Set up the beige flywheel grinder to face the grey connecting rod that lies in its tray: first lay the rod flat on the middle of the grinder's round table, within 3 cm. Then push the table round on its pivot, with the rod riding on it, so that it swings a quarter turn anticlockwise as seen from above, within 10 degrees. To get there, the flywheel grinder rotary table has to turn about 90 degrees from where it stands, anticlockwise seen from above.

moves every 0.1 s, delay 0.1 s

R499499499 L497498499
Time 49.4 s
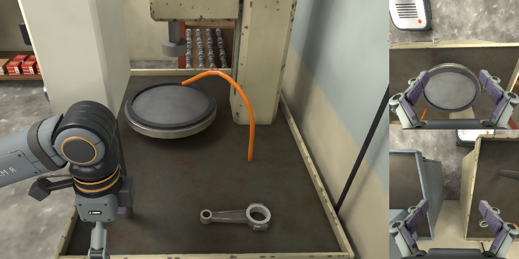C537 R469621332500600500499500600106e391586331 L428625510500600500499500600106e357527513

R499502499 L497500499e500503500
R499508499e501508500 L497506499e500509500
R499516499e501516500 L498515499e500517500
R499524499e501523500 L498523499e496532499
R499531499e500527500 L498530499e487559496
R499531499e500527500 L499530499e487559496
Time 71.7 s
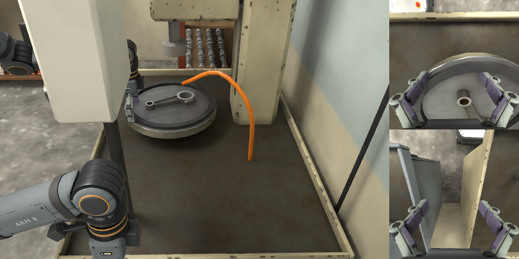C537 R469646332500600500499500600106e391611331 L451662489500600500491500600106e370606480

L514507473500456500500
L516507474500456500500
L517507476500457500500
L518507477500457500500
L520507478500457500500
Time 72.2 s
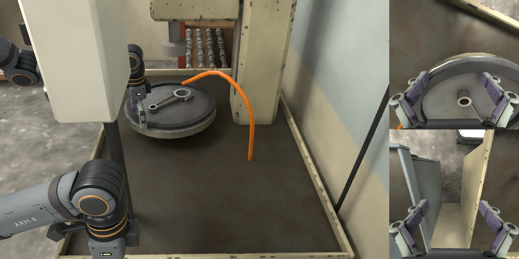C537 R469646332500600500499500600106e391611331 L457662480500600500460500592106e376609472

L522507479500456500500
L523507481500457500500
L524507483500457500500
L524507485500457500500
L525507487500457500500
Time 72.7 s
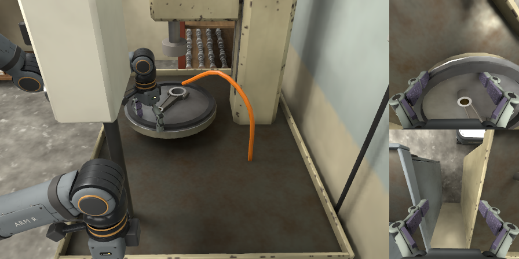C537 R469645332500600500499500600106e391611331 L467662472500600500431500572106e385609463

L526507489500457500500
L526507491500457500500
L527507493500457500500
L527507494500457500500
L523507496500460500500
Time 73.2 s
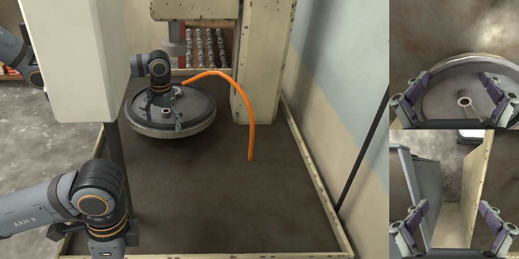C537 R469645332500600500499500600106e391611331 L480662469500600500408500540106e400601457

L519507497500464500500
L513507498500469500500
L509507498500472500500
hold
hold
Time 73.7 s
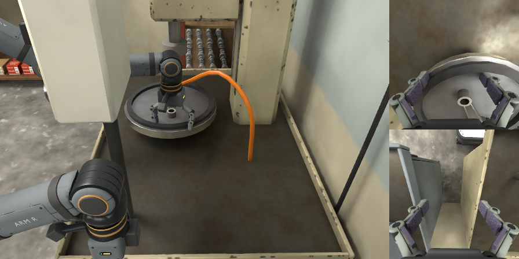C537 R469645332500600500499500600106e391611331 L486662469500600500403500523106e407595455

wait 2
L498504497500489500500
L498500496500497500500
L498497496500504500500
L498493496500508500500
L497486497500510500500
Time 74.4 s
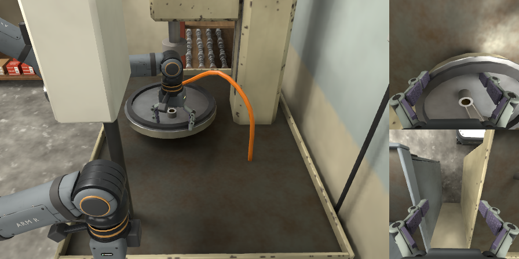C537 R469646332500600500499500600106e391611331 L487662469500600500403500526106e406596455

L495479496501509499500
L489475494501507496500
L483472489502507493500
L474470485502506490500
L469469481503506488500
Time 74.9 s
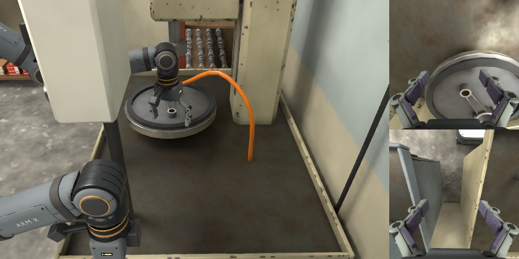C537 R469646332500600500499500600106e391611331 L484653466504600501408503539106e400601455

L466470480503505488500
L469472481502505488500
L474476484502504490500
L479481487501504492500
L486489491
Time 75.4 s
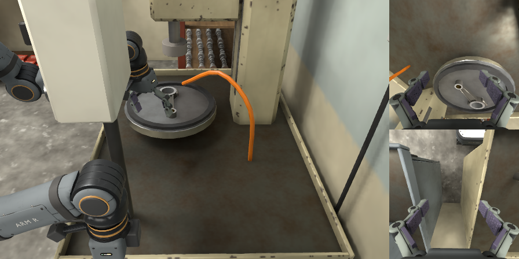C537 R469646332500600500499500600106e391611331 L470640458524597505414519547106e379614456

L493495496
hold
L499499500500500500500
hold
hold
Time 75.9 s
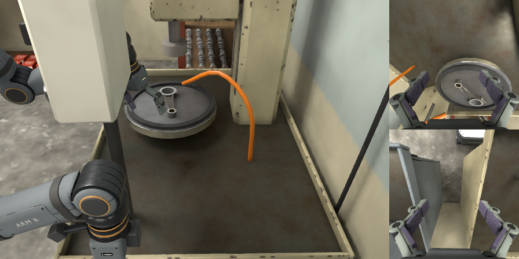C537 R469646332500600500499500600106e391611331 L468638457527596505415521549106e378615456

hold
hold
hold
hold
hold
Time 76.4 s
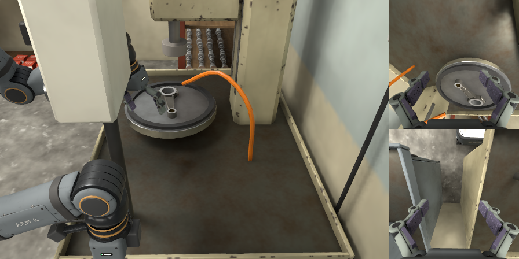C537 R469646332500600500499500600106e391611331 L468638457527596505415521549106e377615456

hold
hold
hold
hold
hold
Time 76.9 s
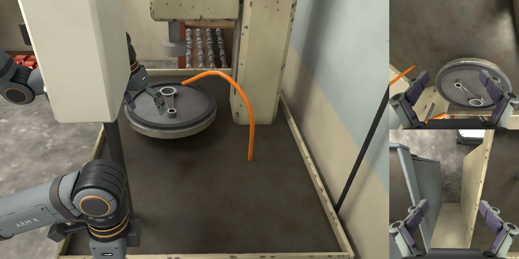C537 R469646332500600500499500600106e391611331 L468638457527596505415521549106e378615456

done
